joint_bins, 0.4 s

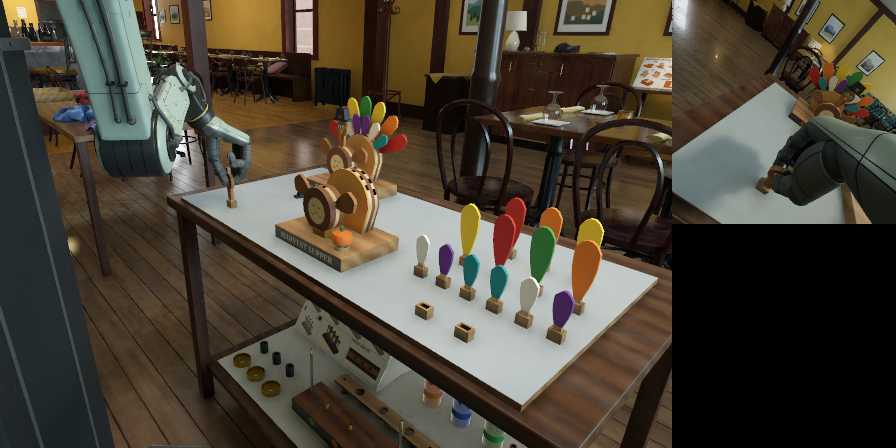R joints -99 14 91 -31 -84 54, 80 567 92, 0 0 -100, 74 67 0, 4, tips 20 44 149, 31 67 150, 8 65 150, -13 48 79. Torso joints 659. Base. Camera 370 -538 420, -2 93 -38, 100 2 1

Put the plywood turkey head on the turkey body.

129 129 133 128 124 125 0 128 132 127 128 125 127 128 126 127 128 128 125 128 128 128 128
